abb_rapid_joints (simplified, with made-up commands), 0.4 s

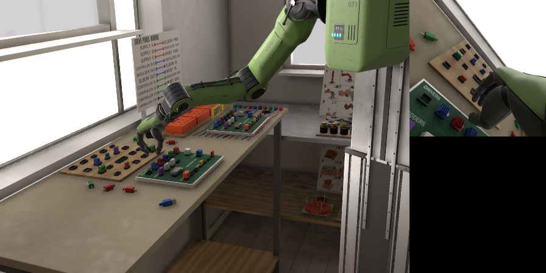R joints -2 42 98 -87 57, 410 -505 64, -19 -19 -96, 55 -83 5, 20, tips 15 29 124, 23 64 125, 7 64 125, -10 41 63. Torso joints 862. Base. Camera 1061 755 545, -54 -79 -30, -82 57 -4
MoveAbsJ [-1.6,41.7,98.1,-86.6,57.0], v10, fine, tool0;
g_MoveTo 20.2;
Set_thumb [15.1,28.9,124.2];
Set_index [23.2,64.0,124.8];
Set_middle [6.9,64.1,125.3];
Set_ring [-9.9,41.4,62.8];
Set_torso [861.8];
Set_base [0.0,0.0,0.0];

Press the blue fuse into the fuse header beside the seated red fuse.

MoveAbsJ [15.4,41.2,72.8,-79.6,44.7], v300, fine, tool0;
g_MoveTo 20.1;
Set_thumb [15.3,28.4,124.2];
Set_index [23.2,64.1,124.8];
Set_middle [6.9,64.0,125.5];
Set_ring [-9.9,40.4,65.8];
Set_base [0.1,0.0,0.0];
